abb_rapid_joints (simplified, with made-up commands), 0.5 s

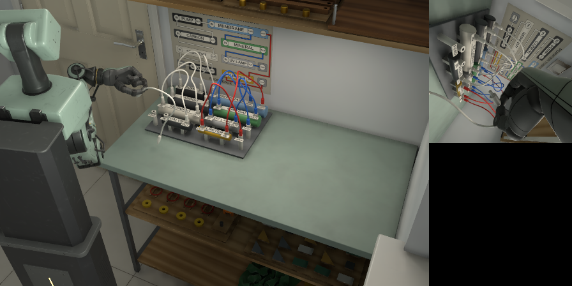R joints -25 36 84 -88 -106 -23, 627 -4 238, -42 -89 -19, 91 -42 -2, 0, tips 22 48 130, 25 64 130, 8 54 75, -13 51 67. Torso joints 576. Base. Camera -783 -624 1249, 74 18 -65, 21 -98 -4
MoveAbsJ [-25.1,36.2,84.1,-88.0,-105.6,-23.3], v10, fine, tool0;
g_MoveTo 0.0;
Set_thumb [22.0,47.6,129.6];
Set_index [25.1,64.3,129.6];
Set_middle [7.9,53.8,75.5];
Set_ring [-13.4,51.4,67.4];
Set_torso [575.7];
Set_base [0.0,0.0,0.0];

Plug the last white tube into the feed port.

MoveAbsJ [-23.8,35.4,73.3,-86.4,-103.4,-14.5], v150, fine, tool0;
Set_thumb [25.1,65.7,118.6];
Set_index [28.1,49.2,121.1];
Set_middle [7.8,54.3,74.9];
Set_ring [-13.9,52.0,66.9];
Set_base [0.1,0.0,0.0];
